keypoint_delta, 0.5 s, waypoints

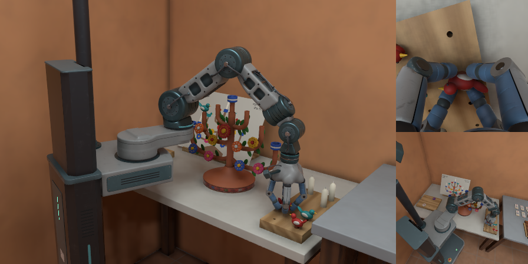R 303 658 1293, 0 100 0, 17 0 99, 26, tips 0 -23 158, 22 0 158, 0 23 158, -23 0 158. Base. Camera 712, 1 30 95, 100 -2 0

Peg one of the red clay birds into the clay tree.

R500481500504499519497499481t500515494i480500490m500482491r522500490 B500500500
